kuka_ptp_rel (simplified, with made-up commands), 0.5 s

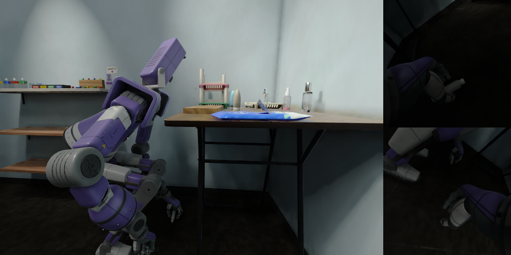R joints 21 66 -50 105 29 -16 -21, 198 -286 179, -9 -24 -97, 33 91 -26, 24, tips 15 27 124, 24 67 125, 7 66 125, -10 40 66. L joints 24 8 -11 56 5 2 7, 279 183 24, -6 -6 -100, -100 5 6, 40, tips 15 -20 124, 24 -74 125, 6 -74 125, -10 -40 66. Torso joints 14. Base. Camera 393 -877 806, 1 99 -16, 100 -1 0

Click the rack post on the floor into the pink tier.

R: GRIP(24.2)
L: PTP_REL {A1 2.11, A2 -0.26, A3 -0.65, A4 -4.31, A5 0.12, A6 2.21, A7 0.21}
L: GRIP(40.3)
